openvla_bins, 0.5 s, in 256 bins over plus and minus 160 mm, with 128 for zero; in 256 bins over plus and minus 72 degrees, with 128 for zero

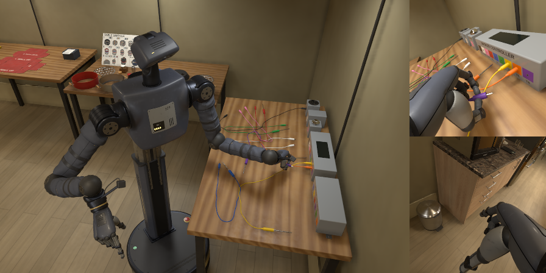R -286 361 1102, 34 71 61, 16 59 -79, 72, tips 15 -12 123, 15 106 124, 6 44 74, -10 40 66, -22 39 59. L 432 152 1658, 40 67 62, -37 74 -56, 1, tips 17 -34 106, 21 -55 108, 7 -45 63, -10 -43 56, -22 -41 51. Base. Camera 2032, -1 -80 -60

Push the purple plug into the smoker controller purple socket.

128 128 128 128 128 128 190 128 128 128 128 128 128 128 128 128 128 128 128 128 128 128 146 142 134 139 116 112 0 128 131 130 127 125 130 128 128 128 128 128 128 127 128 127 128 128 128
